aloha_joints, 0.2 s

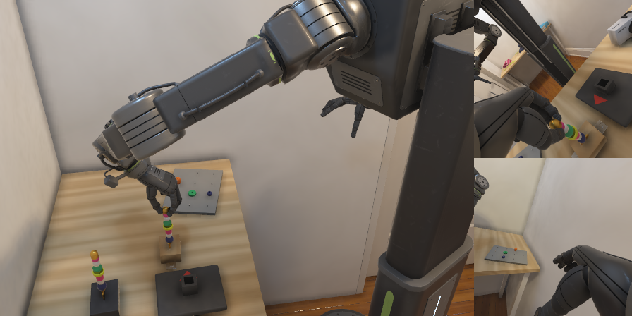R joints -46 14 4 131 61 -37 -32, 280 -142 206, 19 47 -86, 91 25 34, 81, tips 13 -10 103, 18 89 104, 3 90 105, -11 90 102, -24 88 86. L joints 37 64 -71 77 107 -78 -131, 339 381 140, 0 0 -100, 66 75 -1, 8, tips 13 -29 104, 20 -51 105, 5 -49 106, -9 -36 47, -18 -35 43. Torso joints 903. Base. Camera -451 785 882, 65 -51 -57, -62 -78 -1
[0.648, 1.121, -1.241, 1.344, 1.872, -1.368, -2.288, 0.10, 0.013, -0.029, 0.104, 0.020, -0.051, 0.105, 0.005, -0.049, 0.106, -0.009, -0.036, 0.047, -0.018, -0.035, 0.043, -0.804, 0.243, 0.067, 2.282, 1.057, -0.652, -0.555, 1.00, 0.013, -0.010, 0.103, 0.018, 0.089, 0.104, 0.003, 0.090, 0.105, -0.011, 0.090, 0.102, -0.024, 0.088, 0.086, 0.903, 0.000, 0.000, 0.000]

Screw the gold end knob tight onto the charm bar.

[0.619, 1.199, -1.266, 1.391, 2.016, -1.183, -2.122, 0.13, 0.013, -0.028, 0.104, 0.019, -0.052, 0.105, 0.005, -0.051, 0.105, -0.009, -0.036, 0.047, -0.018, -0.034, 0.043, -0.804, 0.243, 0.067, 2.282, 1.056, -0.652, -0.555, 1.00, 0.013, -0.010, 0.103, 0.018, 0.089, 0.104, 0.003, 0.090, 0.105, -0.011, 0.090, 0.102, -0.024, 0.088, 0.086, 0.904, 0.000, 0.000, 0.000]
